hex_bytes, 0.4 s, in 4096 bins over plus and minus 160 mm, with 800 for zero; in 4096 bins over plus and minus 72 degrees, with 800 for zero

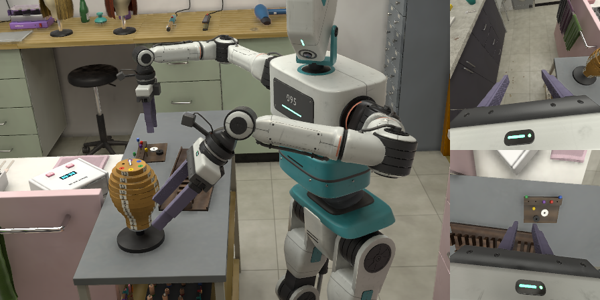R -307 853 1921, 1 100 -1, 11 0 99, 39. L -175 669 1069, -70 71 -7, -9 1 100, 91. Base. Camera 994, -2 45 89, 100 6 0

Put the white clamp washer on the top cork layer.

917B43A4F7F78008E2B2D8008008008008008004A9800800800
